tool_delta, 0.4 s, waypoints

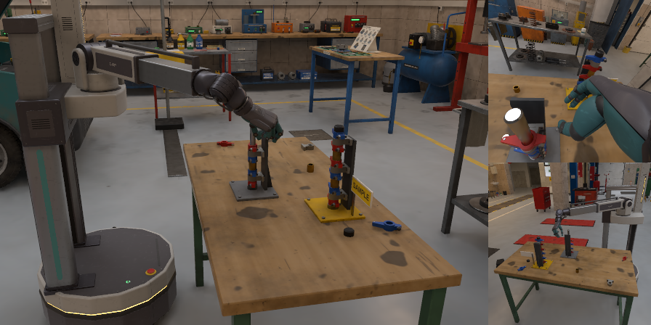R 75 417 1386, 10 89 44, 97 0 -23, 35, tips 15 22 122, 24 72 123, 6 73 123, -8 31 78, -18 32 70. Base. Camera 637, 0 34 94, 100 0 0

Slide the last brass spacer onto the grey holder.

R545583559493487515499t500500500i500499500r500500499l501500500 B500500500
